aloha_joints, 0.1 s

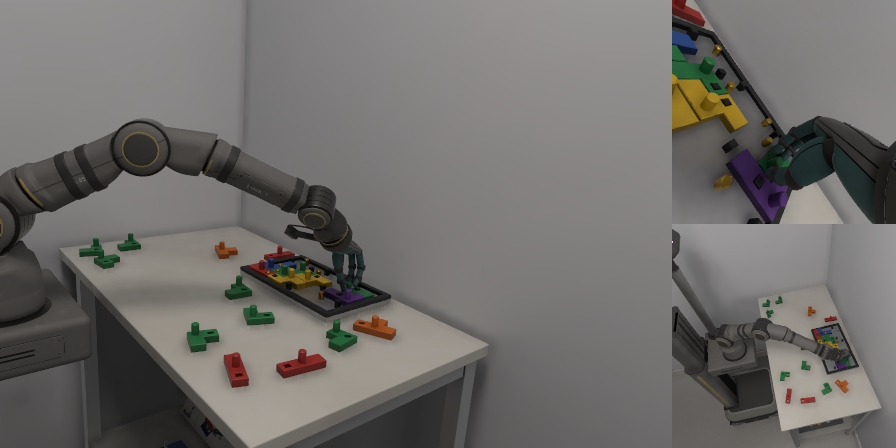R joints 26 54 -1 60 41 37 -67, 649 -213 45, 9 -4 -100, 98 20 8, 17, tips 13 24 105, 20 54 106, 6 54 106. Torso joints 525. Base. Camera -58 -972 435, 64 73 -25, 76 -64 7
[0.461, 0.948, -0.020, 1.044, 0.717, 0.643, -1.163, 0.21, 0.013, 0.024, 0.105, 0.020, 0.054, 0.106, 0.006, 0.054, 0.106, 0.525, 0.000, 0.000, 0.000]

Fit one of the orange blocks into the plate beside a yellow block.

[0.452, 0.896, -0.060, 1.050, 0.697, 0.668, -1.085, 0.29, 0.012, 0.021, 0.105, 0.020, 0.057, 0.106, 0.006, 0.058, 0.106, 0.525, 0.000, 0.000, 0.000]
